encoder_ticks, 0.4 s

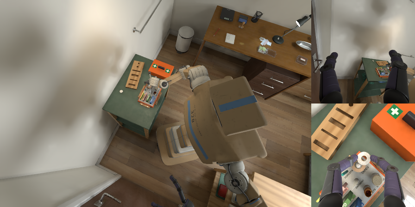R joints -14 37 -10 106 41 -90 153, 258 -552 897, 6 -53 -84, -100 -9 -1, 29, tips 0 -21 146, 0 25 146. L joints 53 109 -63 142 10 13 -159, 358 257 1345, 65 -75 -7, -68 -63 37, 126, tips 0 75 146, 0 -74 147. Torso joints 647. Base. Camera 386 102 2075, -11 -34 -94, -98 21 4
1888,2464,1936,3253,2515,1018,3787,29,0,-21,146,0,25,146,2656,3285,1335,3660,2158,2198,244,126,0,75,146,0,-74,147,647,0,0,2048

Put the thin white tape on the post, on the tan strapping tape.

1908,2471,1878,3259,2508,1020,3804,14,0,-15,144,0,15,144,2657,3287,1335,3661,2158,2199,244,126,0,75,146,0,-74,147,647,0,0,2048
